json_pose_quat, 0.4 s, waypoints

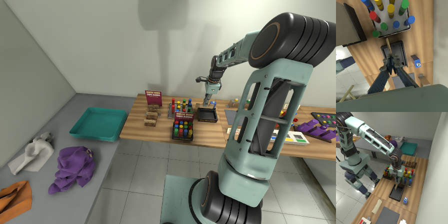R 562 -46 141, 0 0 -100, 100 0 0, 2. Base. Camera -3 144 680, 65 7 -76, 11 -99 0
{"arm": {"position": [0.562, -0.046, 0.141], "rotation": [0.000, 0.707, 0.707, -0.001], "gripper": 0.002}, "base": [0.000, 0.000, 0.000]}

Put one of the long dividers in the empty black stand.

{"arm": {"position": [0.571, -0.089, 0.103], "rotation": [0.002, 0.708, 0.707, 0.001], "gripper": 0.000}}
